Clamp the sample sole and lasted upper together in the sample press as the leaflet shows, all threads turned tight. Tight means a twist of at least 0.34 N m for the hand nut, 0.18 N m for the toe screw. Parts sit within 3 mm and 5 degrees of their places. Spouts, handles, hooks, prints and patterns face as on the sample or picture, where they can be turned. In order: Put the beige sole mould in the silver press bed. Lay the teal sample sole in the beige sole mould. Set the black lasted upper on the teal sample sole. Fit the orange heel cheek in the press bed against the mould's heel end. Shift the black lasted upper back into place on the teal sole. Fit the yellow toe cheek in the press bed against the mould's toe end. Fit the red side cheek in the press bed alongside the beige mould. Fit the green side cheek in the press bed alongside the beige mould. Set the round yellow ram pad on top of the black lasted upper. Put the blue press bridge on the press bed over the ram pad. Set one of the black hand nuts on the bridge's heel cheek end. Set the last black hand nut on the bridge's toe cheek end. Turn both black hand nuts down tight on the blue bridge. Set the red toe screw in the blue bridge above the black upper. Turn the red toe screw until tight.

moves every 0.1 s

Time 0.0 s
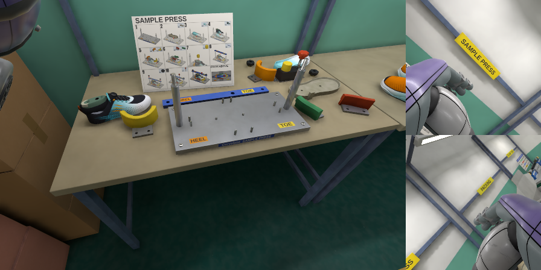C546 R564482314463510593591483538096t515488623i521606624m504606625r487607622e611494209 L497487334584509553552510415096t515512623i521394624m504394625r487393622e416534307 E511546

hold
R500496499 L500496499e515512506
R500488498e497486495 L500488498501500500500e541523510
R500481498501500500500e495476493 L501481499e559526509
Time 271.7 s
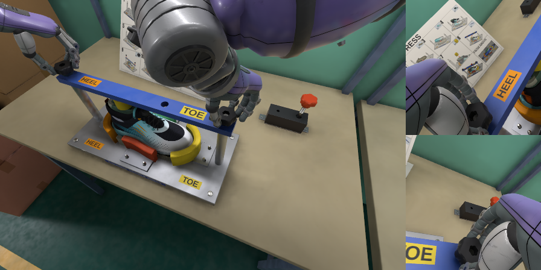C554 R507571313500600500578500563032t514524624i522571625m504570625r487565622e557496298 L411571352500600500419500442032t516477624i522429626m504430625r488437622e381526268 E500554

R501499501500527499500i499480494 L501499500500520500500
R501499501500512499500t507534488i499480494
Rt507533488 L501499500500502501500t504465487i498525492m501512496
hold
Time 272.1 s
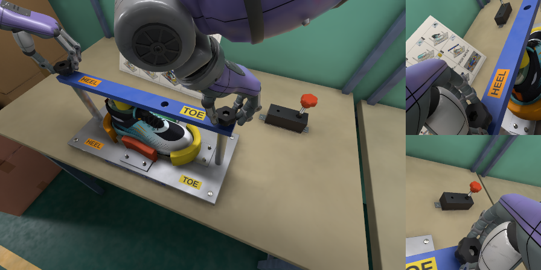C554 R507571313500600501591500542032t514523624i521571625m504570625r487565622e552494298 L411571352500600500410500457032t515477624i522429626m504430625r488437622e384527272 E500554

Rt506529490i499482495m500491497 Lt504468489i498523493m501511497
Rt503514497i499492498m500496499 Lt501485497i499510498m500505499
Rt499500500i500501500m500501500 Lt500501500i501500500m499500500
Rt500499500r500501500 Li501499500m500499500r500499500
Rt500499500i500502500m500502500r500502500 L500500500t500501500i500498500m500498500r500498500
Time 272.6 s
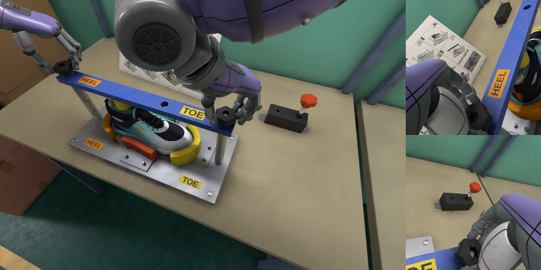C554 R507571314500600501591499542036t513520624i521572625m504571626r487566622e552494298 L411570352500600500410500457037t515480625i523428626m503428626r488436622e384527272 E500554

Rt501500500i500502500m500503500r500503500 Lt500501500i500498500m500498500r500497500
Rt501498500i500504500m500505500r500505500 Lt500503500i500496500m500496500r500495500
Rt502492499i500508500m500508500r500512500 Lt500507499i500493499m500492499r500489500
Ri500506500m500505500 Lt500505499i499495499m500495499r500488500
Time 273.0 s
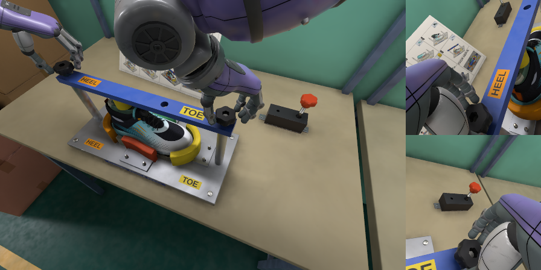C554 R507571314501600501591499542048t514515624i521578626m504578626r487575622e552494298 L411570352500600500410500457047t515484624i522422626m503422625r488427622e384527272 E500554

Rt501497500i500502500 Lt500502500i499498500
Li499500500
R500500500500491500500t500502501 L500500500500493500500
R500500500500478500500t500502500 L500500500500484500500
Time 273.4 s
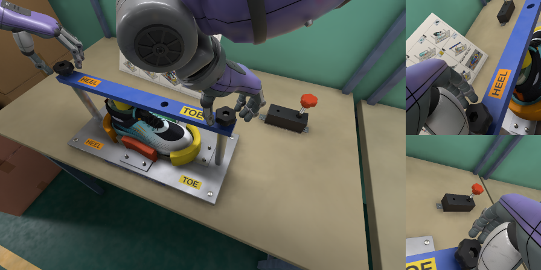C554 R508571314501600500587499549050t515514624i521579626m504579626r487579622e552494298 L411571352500600500412500452049t515485624i521421625m503421625r488421622e383527272 E500554

R500500500500463500500 L500500500500473500500
R500499499499452500500e533495491 L500499500500465500500
R500499499499447500500 L500499500500460500500
R501500500500444500500e551501484 L500500499500459500500
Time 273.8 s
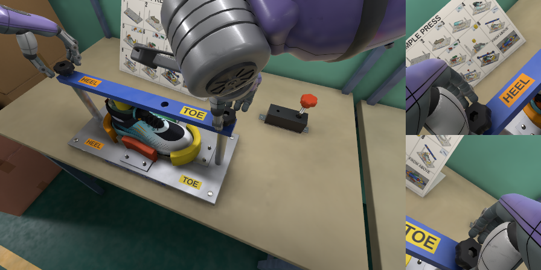C554 R507571314501600500537500593049t515515624i521579626m504579626r487579622e564493295 L411571352499600499446499416049t515485624i521421625m503421625r488421622e378526263 E500554

R501501500500445501500 L501500500500460500500e494493488
R500500500500446500500 L501500500501459500500
R500500500500445500500 L501499500501458500500
R501500500499445500500e548517474 L500500500500459500500
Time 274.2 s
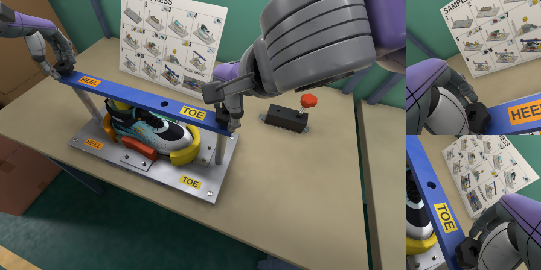C554 R507571313501600500461500592049t515515624i521579626m504579626r487579622e586498287 L411570352499600500500500400049t515485624i521421625m503421625r488421622e377524260 E500554

R501500501499449501500 L499500501500462500500
R501499501499456501500 L499500501501467500500
R500500501499460501500 L500500501501470500500
R499500501500461501500 L500500501500471500500e510493518
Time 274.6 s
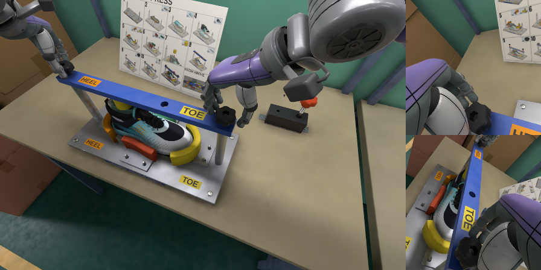C554 R507571313501600500415501552049t515515624i521579626m504579626r487579622e597503280 L411570352500600500545501410049t515485624i521421625m503421625r488421622e380522265 E500554

R499500502501461501500e507529506 L501500500500471500500
R500500501501461500500e505544512 L500500500500471500500
R502502500500455499500 L500501500499467500500e517495525
R501500500500449499500 L500499501500463500500
